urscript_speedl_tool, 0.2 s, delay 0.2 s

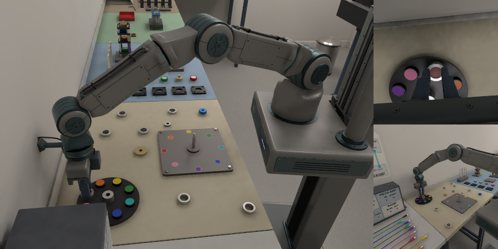R -228 607 550, 0 100 0, -14 1 99, 18. Base. Camera 1490, 3 58 81, 100 -5 0

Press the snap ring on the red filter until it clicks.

speedl(in_tool([0.001, 0.000, 0.046, 0.00, 0.00, 0.00]), a=5)
rq_move(214)
set_base([0.000, 0.000, 0.00])
